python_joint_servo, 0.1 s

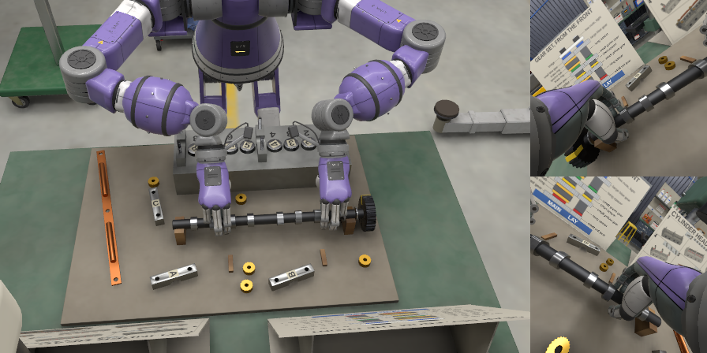R joints 113 34 -95 104 43 -72 79, 593 -73 60, 12 0 -99, 99 -1 12, 34, tips 15 22 124, 23 71 126, 6 71 125, -10 40 66. L joints 114 47 -96 106 45 -64 71, 596 153 58, 12 0 -99, -99 1 -12, 33, tips 15 -23 124, 23 -71 126, 6 -71 125, -10 -40 66. Torso joints 427. Base. Camera 1278 -53 1001, -65 7 -76, 9 100 1
right.servo_j([1.978, 0.601, -1.658, 1.810, 0.747, -1.258, 1.383])
right.gripper.move(0.034)
right.move_thumb(0.015, 0.022, 0.124)
right.move_index(0.023, 0.071, 0.126)
right.move_middle(0.006, 0.071, 0.125)
right.move_ring(-0.010, 0.040, 0.066)
left.servo_j([1.985, 0.819, -1.673, 1.852, 0.782, -1.112, 1.243])
left.gripper.move(0.033)
left.move_thumb(0.015, -0.023, 0.124)
left.move_index(0.023, -0.071, 0.126)
left.move_middle(0.006, -0.071, 0.125)
left.move_ring(-0.010, -0.040, 0.066)
torso.move(0.427)
base.move(0.000, 0.000, 0.000)

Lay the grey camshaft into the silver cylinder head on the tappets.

right.servo_j([1.978, 0.602, -1.657, 1.810, 0.748, -1.257, 1.382])
right.gripper.move(0.030)
right.move_thumb(0.015, 0.024, 0.124)
right.move_index(0.023, 0.067, 0.126)
right.move_middle(0.006, 0.068, 0.125)
right.move_ring(-0.010, 0.041, 0.065)
left.gripper.move(0.030)
left.move_thumb(0.015, -0.026, 0.124)
left.move_index(0.023, -0.068, 0.126)
left.move_middle(0.006, -0.069, 0.125)
